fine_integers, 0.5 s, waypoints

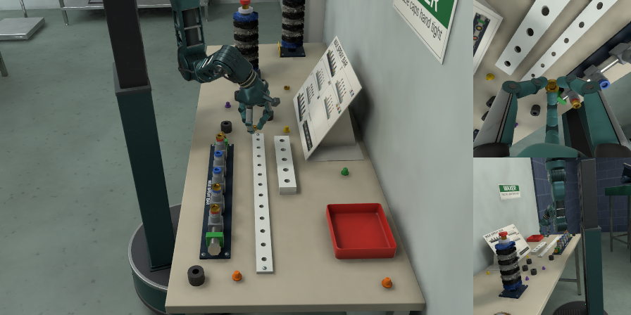R 221 -260 142, 0 1 -100, -100 2 0, 18, tips 0 -18 152, 15 9 152, -15 9 152. Base. Camera -112 -1436 895, 19 79 -58, 97 -25 -3
22110,-26041,14248,-21961,22372,14,1844,0,-1753,15195,1518,877,15196,-1515,875,15212,0,0,0

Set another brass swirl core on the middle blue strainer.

9518,-36812,15438,-19301,24780,21,374,0,-756,14676,222,136,14494,-297,64,14581,-1,0,-2
